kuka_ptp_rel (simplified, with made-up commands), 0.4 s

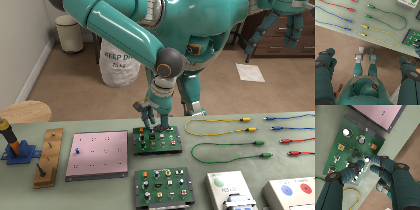R joints -35 128 55 117 -74 73 32, 404 -321 49, -9 -8 -99, -95 -29 11, 11, tips 0 -15 145, 12 14 147, -12 12 146. L joints 150 46 -82 89 -56 98 -12, 439 -3 297, 0 0 -100, 0 -100 0, 126, tips 0 75 145, 12 -74 147, -12 -74 147. Torso joints 362. Camera 815 -505 547, -67 32 -68, 37 93 7

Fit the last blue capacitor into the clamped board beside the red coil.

R: PTP_REL {A1 2.94, A2 -7.30, A3 -1.34, A4 -2.28, A5 -0.28, A6 4.48, A7 -5.21}
R: GRIP(11.9)
L: PTP_REL {A1 0.02, A2 -0.05, A3 0.00, A4 -0.02, A5 0.01, A6 0.01, A7 0.03}
